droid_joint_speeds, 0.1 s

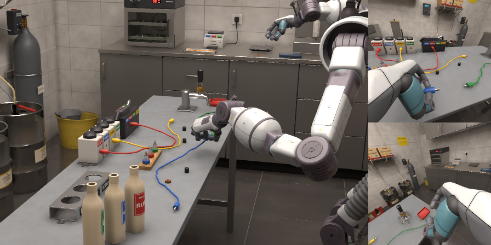R joints 97 99 -62 137 58 -60 110, 590 -427 1187, 49 42 -76, 66 -75 1, 14, tips 24 34 133, 26 82 135, 9 54 93. L joints 20 51 -8 124 44 -53 58, 609 267 848, 12 -55 -83, -97 -22 1, 3, tips 23 -40 133, 27 -72 135, 9 -55 79. Torso joints 463. Base. Camera -308 2312 1586, 43 -86 -28, -89 -45 1

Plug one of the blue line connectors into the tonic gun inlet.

[0.00, 0.00, 0.00, 0.00, 0.00, 0.00, 0.00, 0.88, 0.000, 0.000, 0.000, 0.000, 0.000, 0.000, 0.000, 0.000, 0.000, 0.00, 0.00, 0.00, 0.00, 0.00, 0.00, 0.00, 1.00, 0.000, 0.000, 0.000, 0.000, 0.000, 0.000, 0.000, 0.000, 0.000, 0.000, 0.000, 0.000, 0.00]
